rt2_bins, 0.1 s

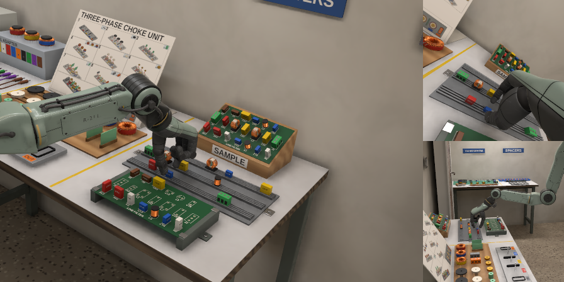R 621 167 47, 4 1 -100, 92 40 4, 11, tips 19 35 149, 21 78 150, 8 52 90, -13 49 79. Base. Camera 213 -753 628, 44 78 -45, 89 -43 12

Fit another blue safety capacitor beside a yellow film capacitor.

0 128 128 124 128 128 129 243 128 130 128 128 126 128 128 128 128 128 128 128 128 128 128
